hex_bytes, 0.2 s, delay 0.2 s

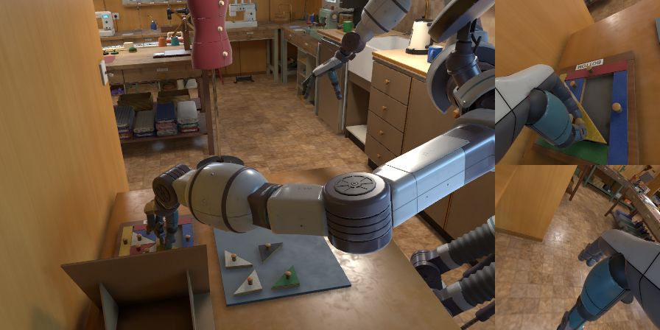R 308 514 1721, 0 100 0, -97 0 25, 119, tips 21 -14 152, 30 130 154, 6 130 155. L -262 683 934, -3 100 -5, 69 -1 -72, 3, tips 21 -40 153, 24 -72 155, 8 -54 89. Base. Camera 738, -2 44 90, 100 4 0

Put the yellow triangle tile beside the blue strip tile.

8008008008008008000008008008008008008008008008007F9802830800800800FFF800800800800800800800800800800800800
